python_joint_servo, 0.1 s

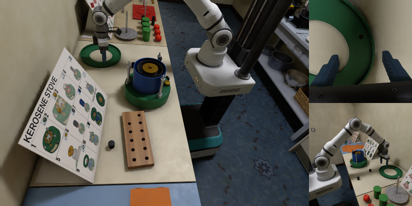R joints 9 44 87 0 48 -14, 660 -99 62, 0 0 -100, -8 100 0, 70. Torso joints 474. Base. Camera 683 846 722, -25 -63 -73, -96 23 13
arm.servo_j([0.163, 0.776, 1.524, -0.004, 0.840, -0.239])
arm.gripper.move(0.070)
torso.move(0.474)
base.move(0.000, 0.000, 0.000)

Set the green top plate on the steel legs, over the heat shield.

arm.servo_j([0.161, 0.810, 1.522, -0.004, 0.809, -0.236])
